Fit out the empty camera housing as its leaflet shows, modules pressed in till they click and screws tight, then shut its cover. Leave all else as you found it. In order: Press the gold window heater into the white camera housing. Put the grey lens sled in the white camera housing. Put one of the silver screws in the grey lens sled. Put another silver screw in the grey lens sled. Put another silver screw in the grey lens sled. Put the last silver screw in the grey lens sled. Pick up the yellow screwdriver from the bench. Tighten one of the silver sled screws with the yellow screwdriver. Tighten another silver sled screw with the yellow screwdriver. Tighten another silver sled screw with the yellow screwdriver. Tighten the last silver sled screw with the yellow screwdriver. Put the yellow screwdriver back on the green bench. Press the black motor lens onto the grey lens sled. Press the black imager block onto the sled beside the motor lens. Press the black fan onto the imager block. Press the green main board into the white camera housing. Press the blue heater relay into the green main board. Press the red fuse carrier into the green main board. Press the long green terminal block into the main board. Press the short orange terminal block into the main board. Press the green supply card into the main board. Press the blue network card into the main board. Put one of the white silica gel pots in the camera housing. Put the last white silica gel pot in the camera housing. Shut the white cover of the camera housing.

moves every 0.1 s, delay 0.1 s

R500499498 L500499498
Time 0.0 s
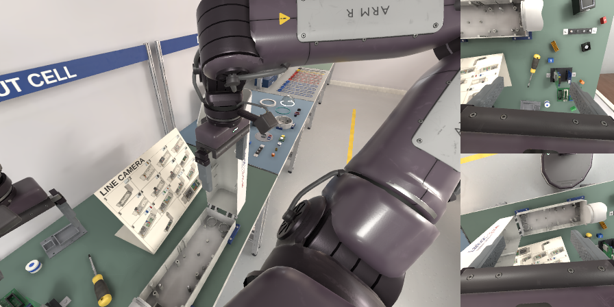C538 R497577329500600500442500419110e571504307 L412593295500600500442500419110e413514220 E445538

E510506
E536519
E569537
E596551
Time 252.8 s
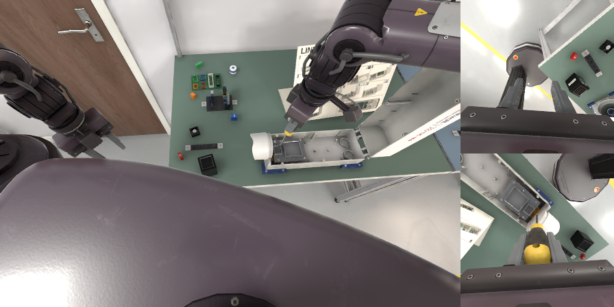C566 R543616323494600506437501422031e601527274 L422627306518598489568496573046e375533251 E520566

R488488507517487520500 L558483517496496493500
R486495507520486523500 L557483516496495493500
R484495508522485524500 L557484516496495493500
R482494508522485524500 L557484516496496493500
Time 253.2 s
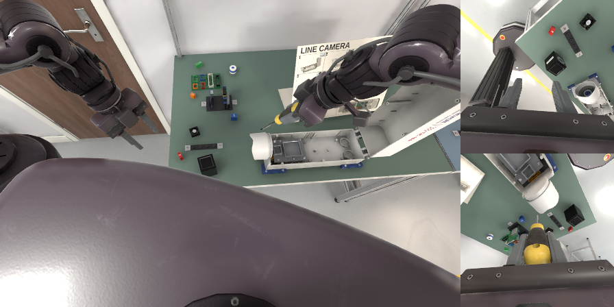C566 R536612327461588527453507412031e615533259 L447620314529595485562494578049e375540271 E520566

R483495507520487522500e516527473 L555484517496496493500
R487496506516489518500 L555484517496495493500
R493497502510493511500 L555483517496495493500
L556483517496496493500
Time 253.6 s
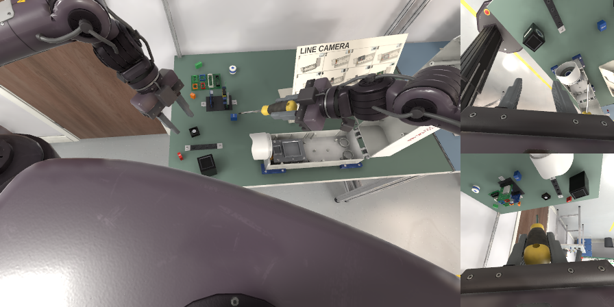C566 R530610330432563538466519408031e623545247 L472613322539590481556493583049e382548292 E520566

L556483516497496493500e530511539
L556483516497495493500e532508536
L556483516496495493500e535508534
L555484515496496493500e537505532
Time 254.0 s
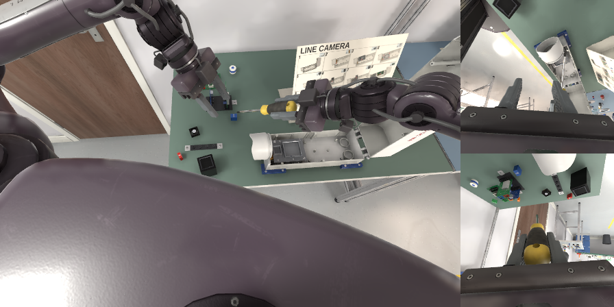C566 R529610330431561538467520408031e623546246 L497606330550584479549493587049e395553309 E520566

L551489513497496494500e535505526
R500499499 L544497509498497495500
L530506502499498497500
L515512496
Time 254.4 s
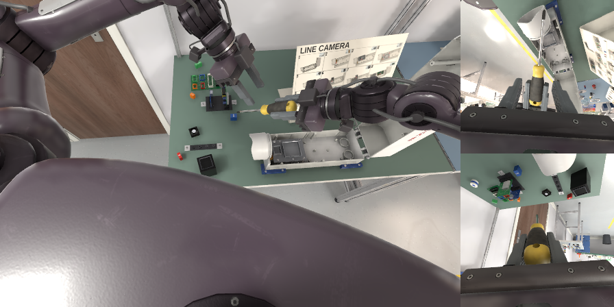C566 R529610330431561538467520408031e623546245 L518603335557579477545494589049e409556320 E520566

L505508496
L500503497
hold
hold
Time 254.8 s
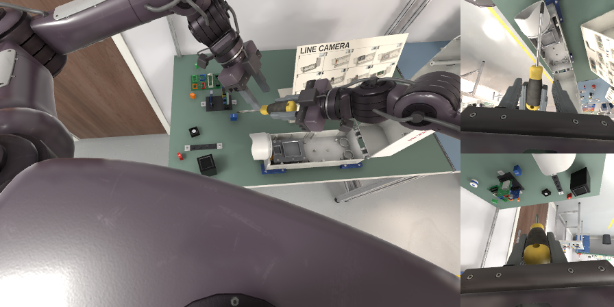C566 R529609330431561538467520408031e623546246 L521606334557579477544494590049e412558322 E520566

hold
hold
R500500499 L499499499
hold
L499499499
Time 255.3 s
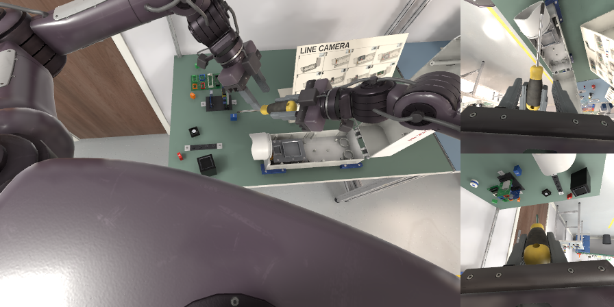C566 R529610330431561538467520408031e623546246 L521606334558579477544494590049e412558322 E520566

hold
hold
hold
L504505496
L509512494
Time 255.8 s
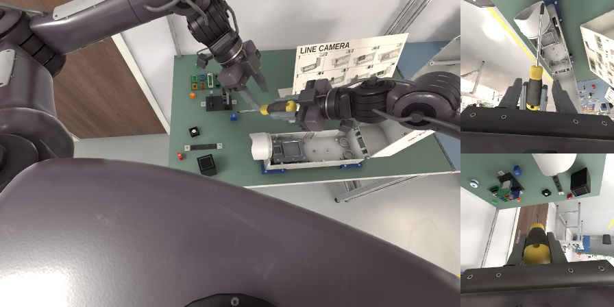C566 R529610330431561538467520408031e623546246 L521606334558579477544493590049e412558322 E520566

L512516494
L512517493
L510514494
L508511495500500500460
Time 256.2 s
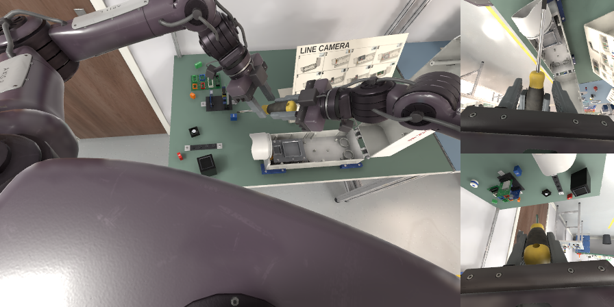C566 R529610330431561538467520408031e623546246 L526613332557579477544494589049e415561323 E520566

L504506496500500500460
L500501498500500500460
hold
L499499499500500499460
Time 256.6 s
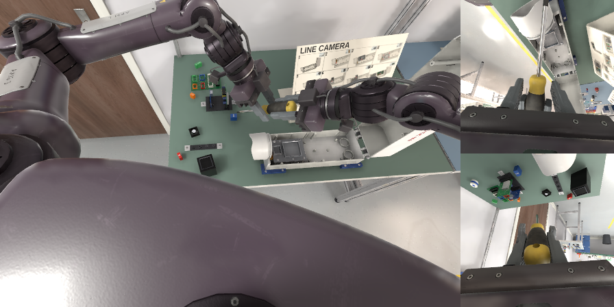C566 R529610330431561538467520408031e623546246 L527616331557579477544494589038e417563323 E520566

L500499499500500499469
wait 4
R499499498500500500519
hold
hold
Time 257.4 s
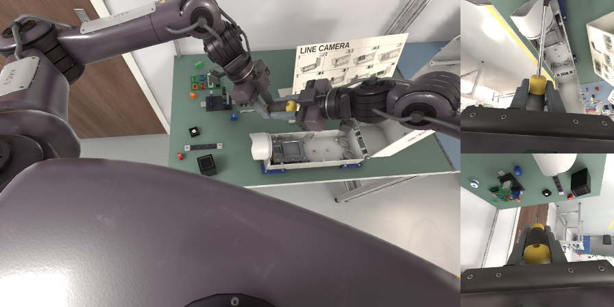C566 R529610330431562539467520408031e623546246 L528616331558578477544494589027e417563323 E520566

hold
R500500499
hold
hold
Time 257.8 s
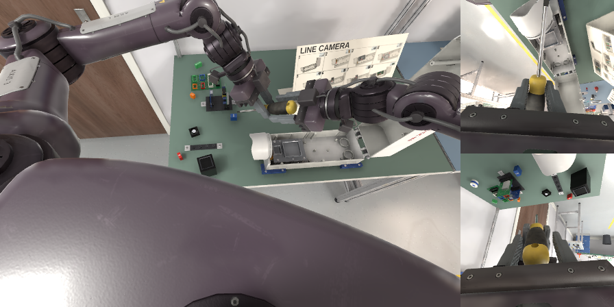C566 R529610330431562538467520408050e623546246 L528616331558578477544494589027e417563323 E520566

hold
R508492494
R517483489 L498500498501501501500
R525476484 L490505499504507503500
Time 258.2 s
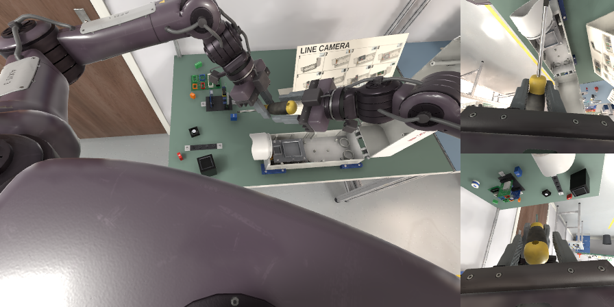C566 R532608328431562538467520408050e624546243 L528616331558578477544494589027e417563323 E520566

R531474479 L481511500507514505500
R535484470499498497500 L471517502510521508500
R536497461498497494500 L464522503512526510500
R535508454497496492500 L461524504513528510500e507479507
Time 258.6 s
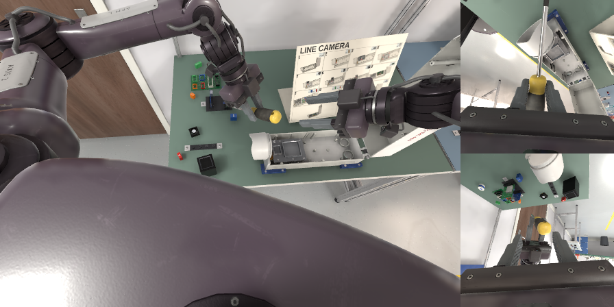C566 R546599318433564537469521407050e628543227 L518622332544586474566488574027e417560324 E520566

R534515450497495490500 L460524505514529510500e505471506
R534518448496495489500 L459523506514529511500e506470504
R534518447496495489500 L460523505514529511500e508474504
R535518448496495489500 L461522506513528510500e505480503
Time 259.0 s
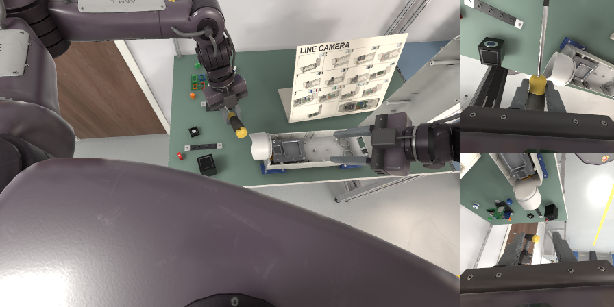C566 R562606296441575530477520405050e627545206 L500633335518596479593490535027e419549326 E520566

R535519448496495489500 L464520507512526509500
R534519448496494489500 L471516505510520508500
R534518449496494489500e484510466 L480511503507513505500
R535518448496495489500 L490505502503507503500
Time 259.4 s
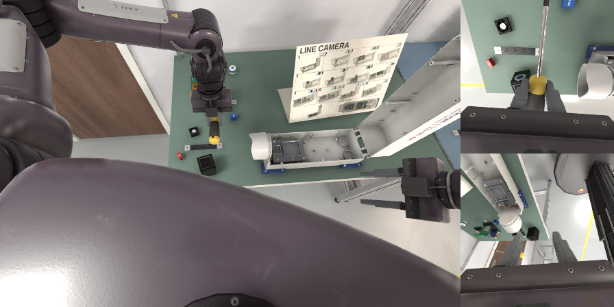C566 R578614274452585522488518402050e621549187 L486642338500600492600499499027e420544327 E520566

R535518448496495489500e480497467 L497501500501502501500
R535518448496495489500e480482469 L500499499
R536518448496495489500e478472474
R536517448496495489500e478464478
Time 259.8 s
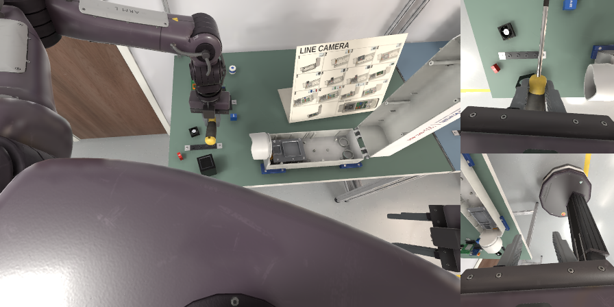C566 R593622251464592515497515401050e611548170 L485643339499600494600501496027e420545327 E520566

R536517449496495489500e479463483
R535516449496495489500
R535516449497495489500
R536516449497496489500
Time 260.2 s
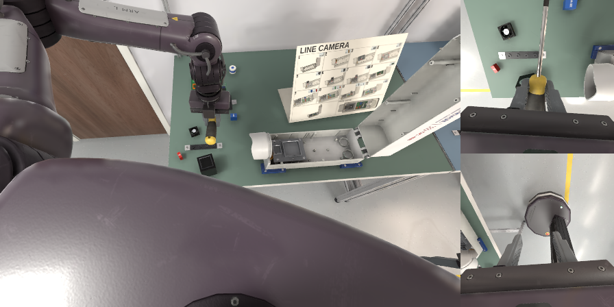C566 R610630229479597507507509401050e601533161 L485642339499600494600501496027e420544327 E520566

R535516450496496489500e483490490
R532515453497496490500e486492493
R528513459498496491500e488494494
R521509468498497493500e492497496
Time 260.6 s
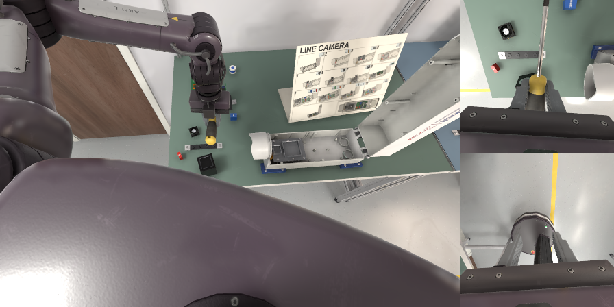C566 R625637207493600502514503401050e592528157 L485642339499600494600501496027e420545327 E520566

R514505479498498495500
R507502490
R501500497
R498499499500500499500
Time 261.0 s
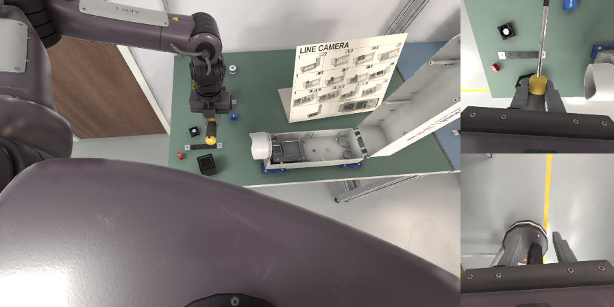C566 R631639200499600500517500401050e590527156 L485642339499600494600501496027e420545327 E520566

R498499499
hold
hold
hold
R498499501
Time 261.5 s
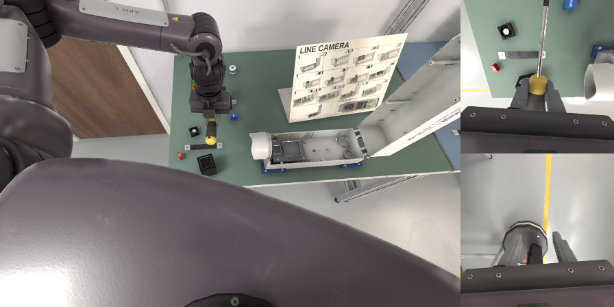C566 R631639200500600499517499401050e589527156 L485642339499600494600501496027e420545327 E520566

L498499500
hold
hold
hold
B502497495
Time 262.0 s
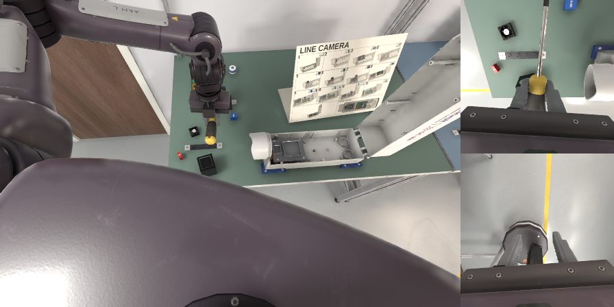C566 R630639200500600499517499401050e589527156 L485642339499600494600501496027e420544327 E520566

B508487481
B515473464
R505503500 B520463451
B521460446
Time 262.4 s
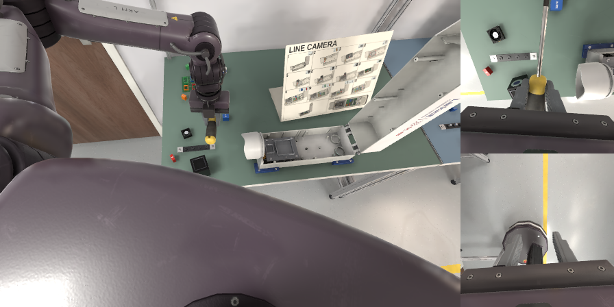C566 R632638200501600499517499401050e594527156 L486643339500600494600500496027e424545327 E520566

B519465452
B514475466
B506489485
hold
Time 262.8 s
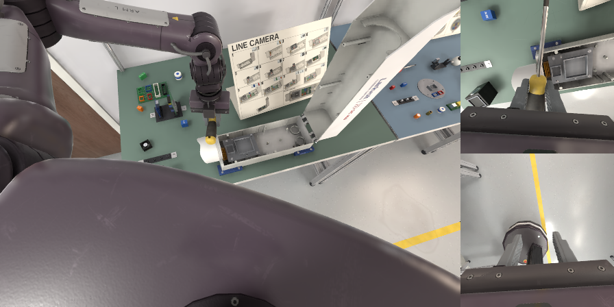C566 R629641200499600499517500401050e585526155 L483642339497600494600502496027e415544326 E520566

hold
hold
hold
hold
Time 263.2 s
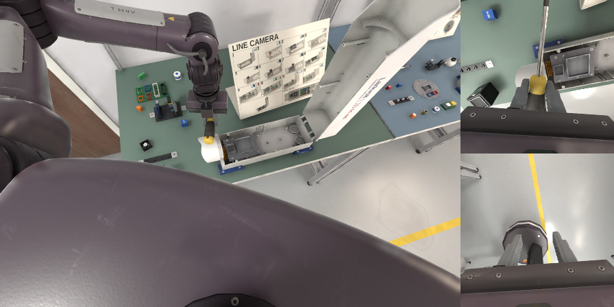C566 R631638200501600500517499401050e592526156 L485642339500600494600500496027e422545327 E520566

hold
hold
hold
hold
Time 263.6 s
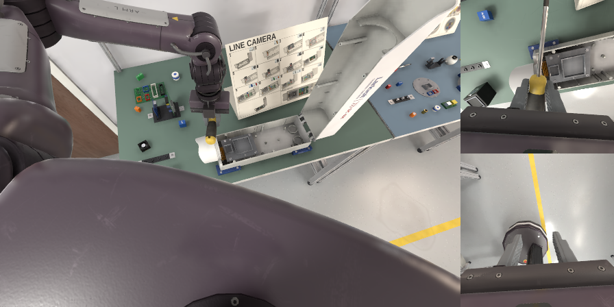C566 R630640200499600499517499401050e588527155 L484642339498600494600501496027e418544327 E520566

L493500511
L491500524
L487499537
L481499546
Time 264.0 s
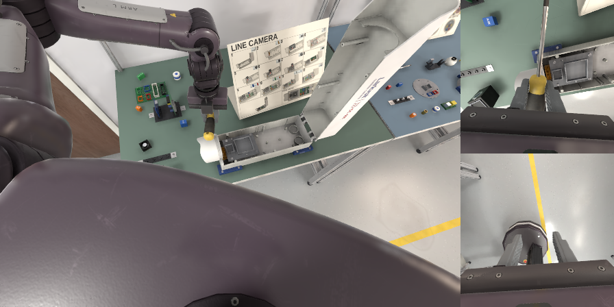C566 R631639200500600499517499401050e590527156 L483642345499600494600501496027e420544327 E520566

L477499552
R498499499 L476501554
L477512550
L481525543
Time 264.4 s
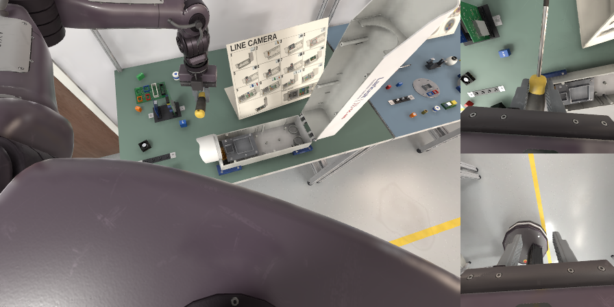C566 R630639200500600499517499401050e590527156 L474643367499600494600501496027e422544328 E520566

L487541529
L493553516
L495555509
L496550506
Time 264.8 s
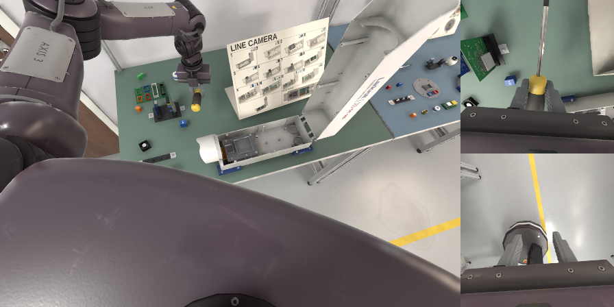C566 R631639200500600499517499401050e589527155 L468660381499600493600501496027e433554330 E520566

L498542502
L499535499
L500527499501500499500
L500521499
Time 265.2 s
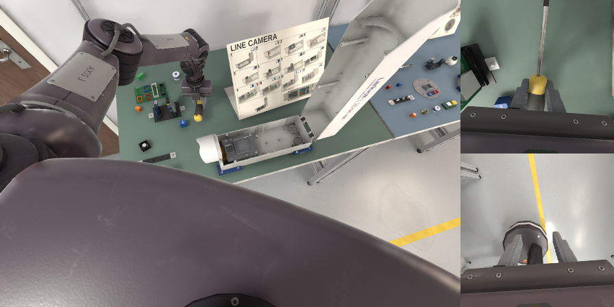C566 R631639200500600499517499401050e589527155 L467679383499600494600501496027e445568329 E520566

L499514498
L499509498
hold
L499500499
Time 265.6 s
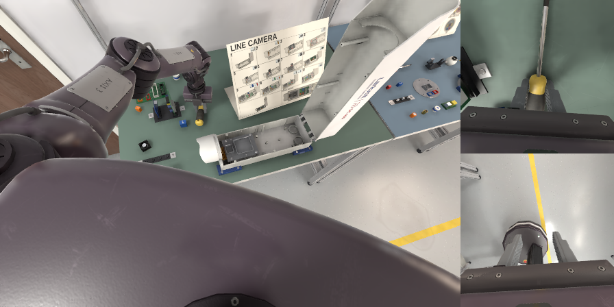C566 R630639200500600499517499401050e589527155 L467687383500600494600500496027e450574327 E520566

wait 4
L499499498
hold
hold
L499499498500500500517
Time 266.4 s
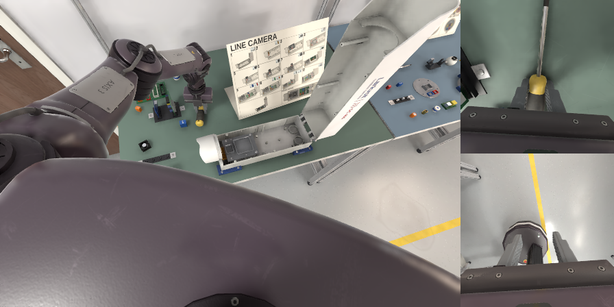C566 R630639200500600499517499401050e589527155 L467687383499600495600500496026e450574327 E520566

hold
hold
L499499499
hold
hold
